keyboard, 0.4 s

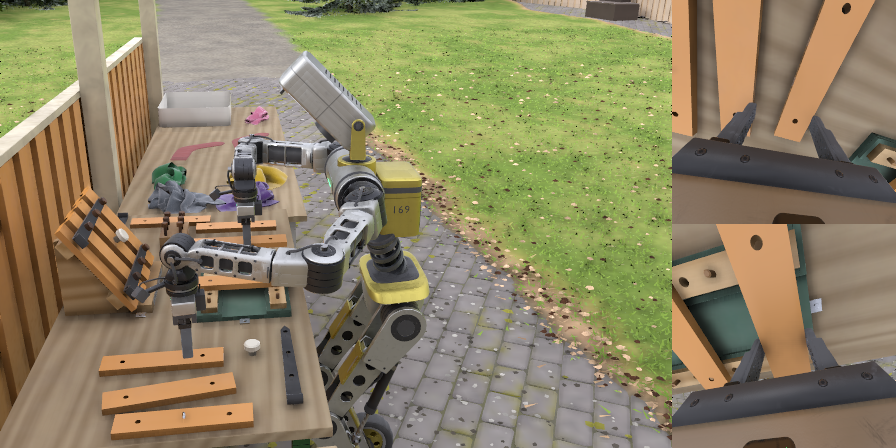R -246 729 1704, 0 100 0, -14 0 99, 55. L -310 745 1193, 0 100 0, -26 0 97, 75. Base. Camera 818, 0 37 93, 100 -1 0

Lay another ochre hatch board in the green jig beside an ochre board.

R> d12 f13 s61 x10 L> a2 f15 s70 q1
